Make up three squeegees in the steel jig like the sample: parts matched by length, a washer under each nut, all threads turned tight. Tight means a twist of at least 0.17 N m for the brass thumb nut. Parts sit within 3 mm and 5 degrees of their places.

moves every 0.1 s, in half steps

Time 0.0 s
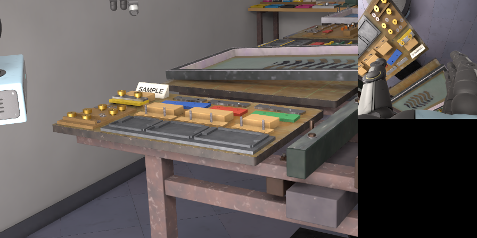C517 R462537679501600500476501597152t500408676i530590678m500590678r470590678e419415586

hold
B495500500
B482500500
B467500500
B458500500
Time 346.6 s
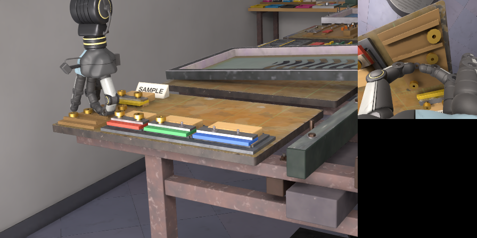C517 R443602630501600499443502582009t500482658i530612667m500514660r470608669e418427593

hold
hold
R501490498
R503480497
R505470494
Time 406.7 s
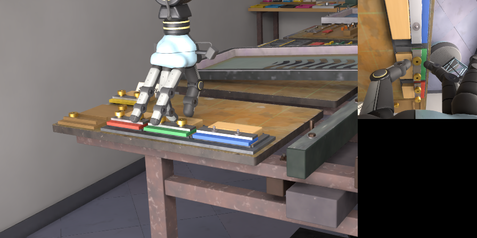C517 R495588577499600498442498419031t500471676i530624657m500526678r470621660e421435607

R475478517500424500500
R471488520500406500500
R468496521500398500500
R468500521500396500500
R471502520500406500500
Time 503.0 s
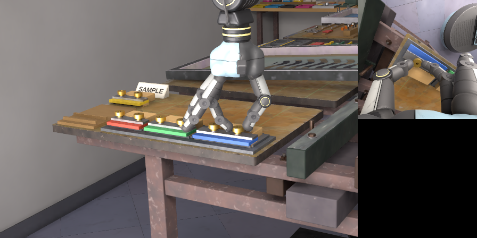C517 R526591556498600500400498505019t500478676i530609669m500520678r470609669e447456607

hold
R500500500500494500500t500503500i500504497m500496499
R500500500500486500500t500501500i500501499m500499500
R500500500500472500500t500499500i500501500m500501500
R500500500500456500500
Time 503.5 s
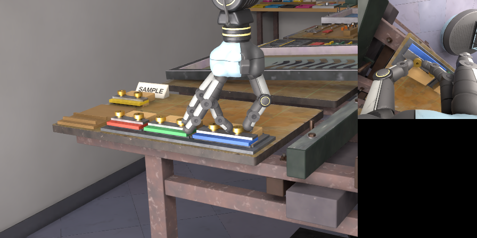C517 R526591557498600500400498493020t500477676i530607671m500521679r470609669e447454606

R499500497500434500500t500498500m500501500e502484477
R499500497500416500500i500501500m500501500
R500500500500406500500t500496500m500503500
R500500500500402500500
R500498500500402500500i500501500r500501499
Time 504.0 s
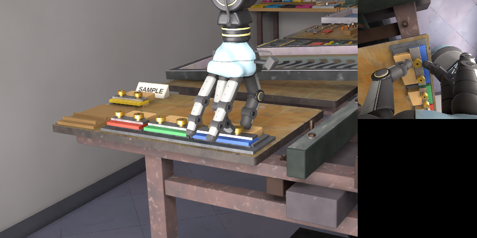C517 R526591556499600498433498426027t500474676i530609670m500524679r470609669e447448596

R500498500500402500500t500500499i500509494r500508494
R500500500500402500500r500512491
R500500500500402500500t500501500i500511491r500511492
R498500499500402500500i500509492m500500499r500508494
R500498500500402500500i500507494r500505496
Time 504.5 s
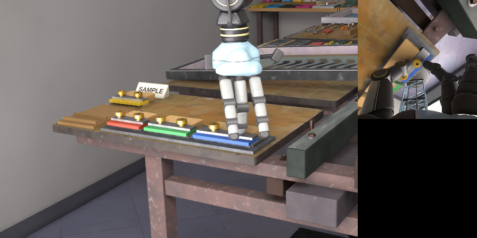C517 R526591556500600497518497402027t500474676i530620661m500524678r470621660e447441583

R500500500500400500500
R500500500500402500500i500502498r500502498
R498500499500402500500i500501499
R498498499502402501500
R501498498502402501500
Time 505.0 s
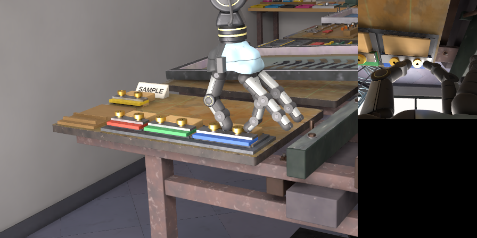C517 R526591556502600498590497456027t500474676i530624657m500524678r470624657e447437569

R499500497500402500500
R498502499500406500500e502494453
R500500500502422501500
R502498501502442501500
R500500500501470498500
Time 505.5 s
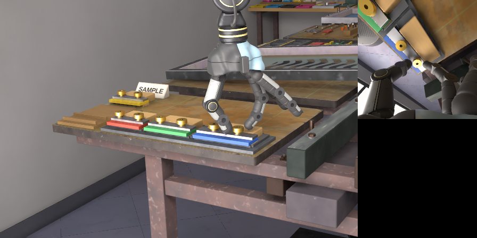C517 R526591556502600501595498531027t500474676i530624657m500524678r470625657e448435557

R500500500501490498500
R500500500
hold
hold
hold
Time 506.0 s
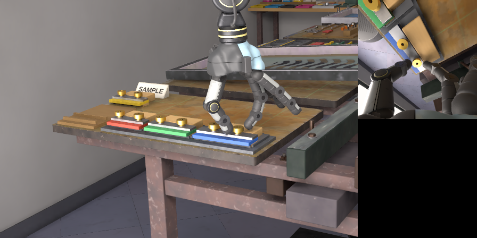C517 R526591556503600501593497536027t500474676i530624657m500524678r470625657e448435556

R498500499499506502500t500503500m500499500
R498500499499514502500t500505500m500495500
R499498502500524500500t500505500m500492500
R499498502500534500500t500505500m500496500
R500500500500548500500t500504499m500496499
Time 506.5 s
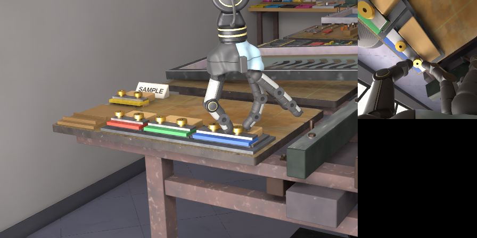C517 R526591556502600501598498519020t500478676i530624657m500521679r470625657e448435558

R500500500500560500500t500511495i500496504m500484493r500495505
R500500500500564500500t500518492i500493506m500473487r500493506
R500500500500564500500t500520491i500493506m500470485r500493506
R500500500500564500500t500520492i500492506m500470486r500492506
R500500500500564500500t500519492i500492506m500473488r500492506
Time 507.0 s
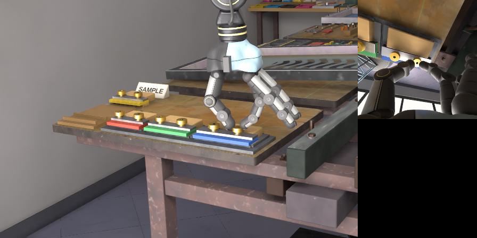C517 R526590556503600499592497462004t500486673i530617663m500513675r470617663e447436567

R499508502499564502500t500511496i500492506m500480491r500492506
R499508502497564501500i500492505m500480491r500492505
R499508502498564499500t500511495i500492505m500479490r500492505e501514547
R499508502500564500500t500512495i500492505m500478489r500493504e502516545
R499508502500564500500i500492505r500493504e501516540
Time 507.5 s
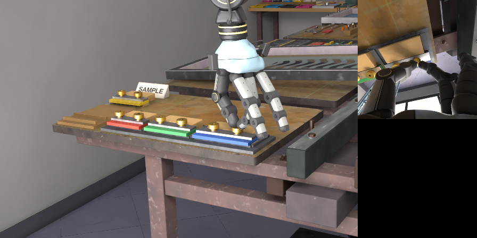C517 R526590556501600498554498416002t500487673i530605671m500512675r470605672e446439577

R501508503500564500500
R501508503500564500500i500496502r500495502
R501508503499564502500
R501508503497564501500r500496501
R501508503498566499500i500498500r500496502
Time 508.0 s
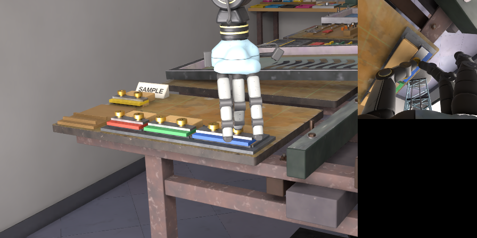C517 R526590556499600498497498400002t500487673i530598675m500512675r470597675e446442587

R502508501500566500500
R502508501500560500500i500497501
R504508502500538500500
hold
hold
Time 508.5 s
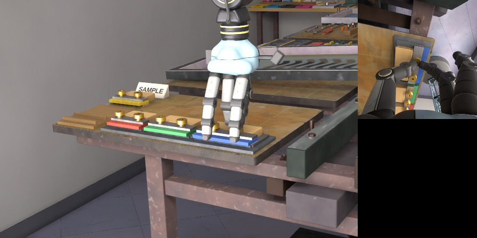C517 R526590556499600498457498410002t500487673i530595676m500513675r470594677e446445592

R502508501500518500500
R502508501500536500500
R504508502498544499500
R504508502497542501500
R502508501500526500500
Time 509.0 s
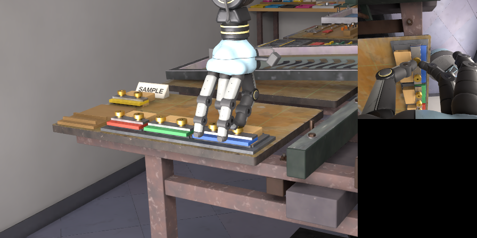C517 R526589556498600498434497425002t500487673i530595676m500513676r470594677e446448596

R502508501500510500500
hold
Rt500510495m500478489
R502500501500500500500
hold
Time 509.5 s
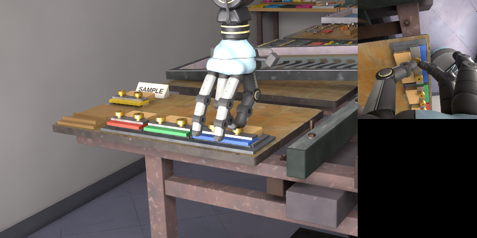C517 R526589556498600498431497428002t500487673i530595676m500513676r470594677e446448597

hold
hold
R500500500
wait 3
Rm500479489
R500502500t500508496i500503498m500482491r500504498
R502506501t500498500i500515492m500495497r500516491
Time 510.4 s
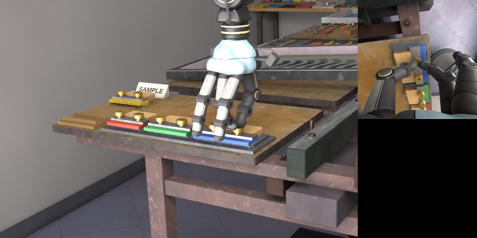C517 R526589556498600498431498428002t500487673i530596675m500513676r470596676e446447597

R502508501t500488502i500526484m500508501r500517491
Rt500485503m500513502r500521487
Rt500483504i500516488m500515503r500517488
Rt500482505m500509502
Rt500490502m500503501r500506494
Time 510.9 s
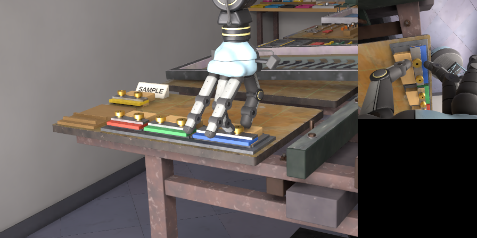C517 R526591556498600498431497428033t500470676i530624658m500527678r470622660e447448597

Rt500499500m500499500
Rt500503500r500504496
hold
R498494499t500502500r500505496
R498484499r500505496
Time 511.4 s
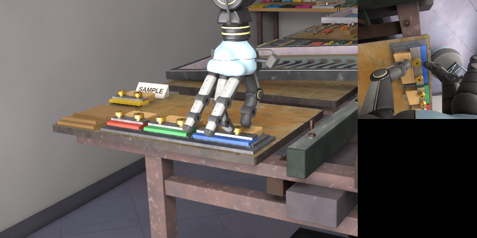C517 R526590556498600498431497428031t500472676i530624657m500526678r470623658e446448597

R493474506500484500500r500503497
R483470512500460500500
R473478516500434500500
R469488519500412500500r500503497
R468496521500402500500
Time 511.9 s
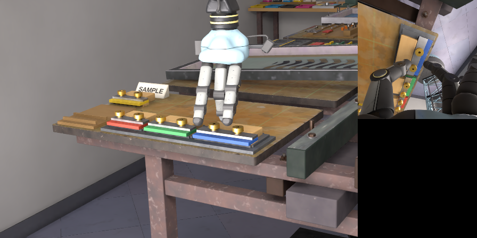C517 R520584560500600498479498402031t500472676i530624657m500526678r470622659e440439591

R468498523500400500500
R468502521499412502500
R472506518499430502500
R481506513500456500500
R491502505502482501500
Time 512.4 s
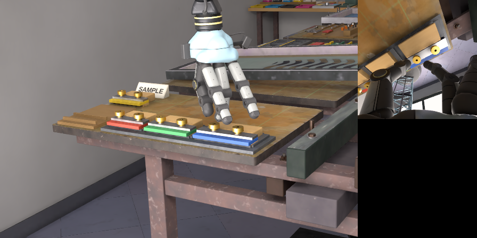C517 R514585565501600497541497409031t500472676i530624657m500526678r470622659e435432583

hold
hold
hold
hold
R500500500
hold
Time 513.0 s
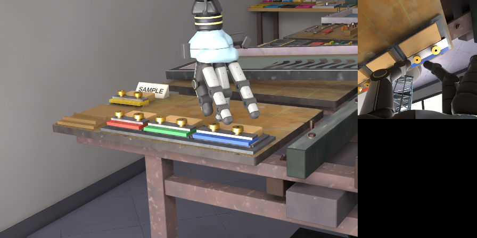C517 R514585565501600498541498409031t500472676i530624657m500526678r470622659e436432582

hold
R500510500
R500520500499500497500
R500526500
R500522500
R501514498
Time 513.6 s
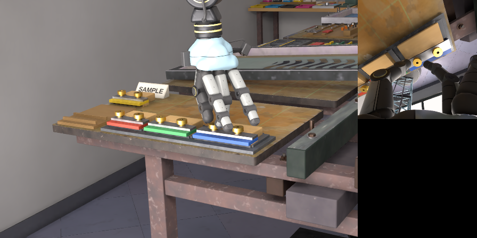C517 R514590565502600497541497409031t500472676i530624657m500526678r470622659e438434583

R501506498
hold
hold
R502500501t500504500m500497500r500503497
R502500501499504502500t500508499m500493500
R502500501499506502500t500511499m500490500
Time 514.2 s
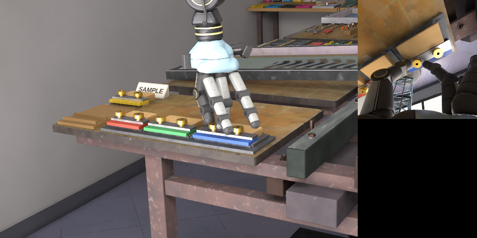C517 R514591565501600497540497408025t500475676i530624657m500523678r470622660e439435583

R502500501500508500500t500505500m500495500r500503497
R501500498501510498500t500503499m500495498
R501500498500516500500t500510496i500495504m500483493r500500499
R500500500500532500500t500519492i500493506m500473487r500497503
R500500500500548500500i500493506m500473488r500494505
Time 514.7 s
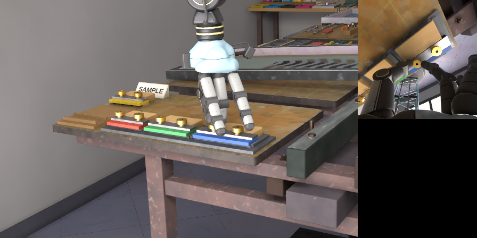C517 R514591565501600497525497403017t500478676i530621660m500519677r470618663e439436586

R498500499500556500500t500516494i500492506m500477490r500493505
R497504501500552500500t500512495i500492506m500483493r500493505
R497508503500534500500t500505498i500492506r500496503
Rt500505498i500492505m500485494r500497502
Rt500506498m500484493r500498501
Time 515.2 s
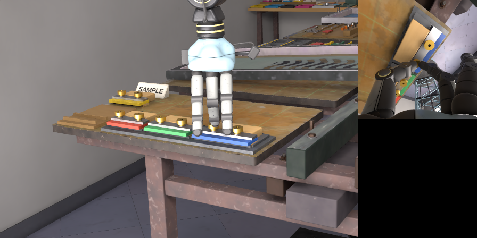C517 R514590565501600497490497401002t500487672i530609669m500513675r470611668e438437591

Rm500483493r500500499
R497510503501502503500t500507497i500495502m500482492r500499501
R497510503501518503500t500508497i500495503m500481491r500495503
R497510503499536502500
R498510504500546500500t500509496i500496502m500479490r500499501e500518533
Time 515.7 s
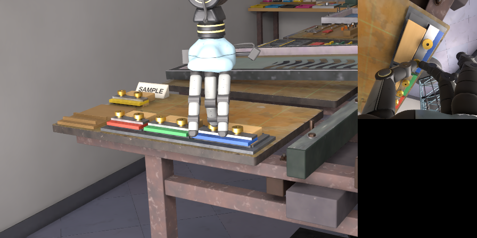C517 R514590564500600497477497403002t500487672i530602673m500513675r470605672e438438593

R498510504500546500500t500510496i500496502m500478489r500498501
R498510504500528500500
Rt500511495i500497501m500476488r500499500
R498510504501504503500i500497501r500498501
Rr500497502
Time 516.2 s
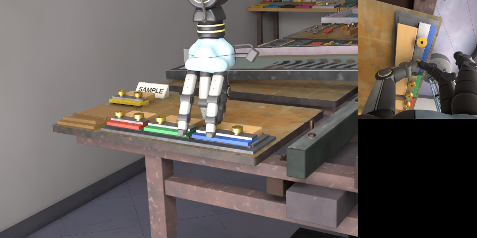C517 R514589564499600497457497410002t500487672i530596675m500513675r470604672e438440596

hold
R500500500500500500500
hold
Ri500499501r500501499
hold
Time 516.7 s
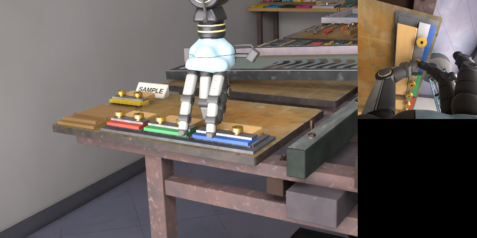C517 R514589564499600497458497409002t500487672i530595676m500513676r470601674e437440596

R500500500500500500500
Rr500498501
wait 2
Rr500498501
R499504502t500508496i500504498m500481490r500502499
R498508504500504500500t500495500i500516491m500498497r500513492
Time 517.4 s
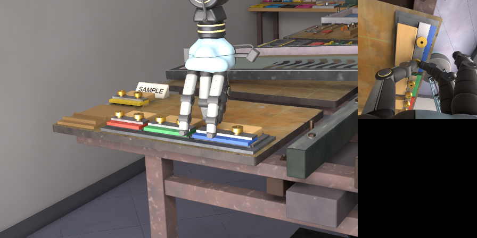C517 R514589564499600497458497409002t500487672i530595676m500512676r470599675e437440596

R498510505t500482503i500517491m500515502r500516490
Rt500478504i500520487m500520503r500521485
Rt500475505i500516489m500522504
Rt500482503i500512490m500511501r500510492
Rt500494501m500504500
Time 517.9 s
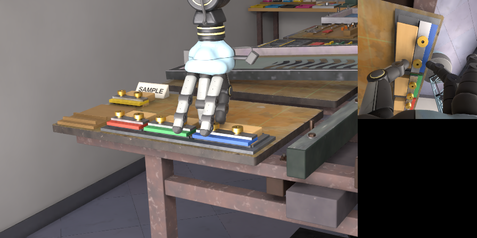C517 R514591565499600497457497410046t500464676i530621660m500533678r470623659e438441597

Rt500500499
Rt500502500m500499500
Rt500502500
R500492500
R500482500
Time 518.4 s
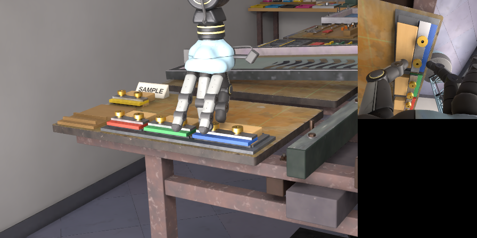C517 R514590565499600497456497410045t500464676i530624657m500533678r470625657e438440597

R499462502
R497442501
R497418501
R497398503
R497388503
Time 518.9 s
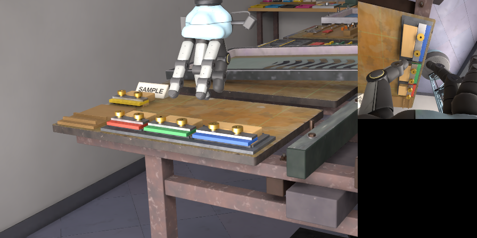C517 R513569566500600498456498410045t500465676i530624657m500533678r470625657e427432594

R494392504
R488416508
R478446514
R471474520
R468494521
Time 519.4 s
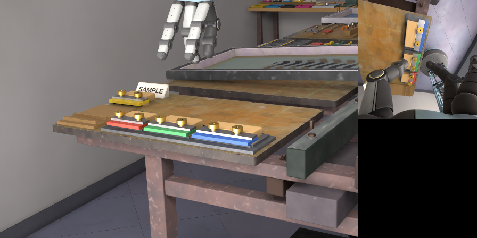C517 R508553569499600497456497410045t500465676i530624657m500533678r470625657e413423590

R478504514
R490504507
hold
hold
hold
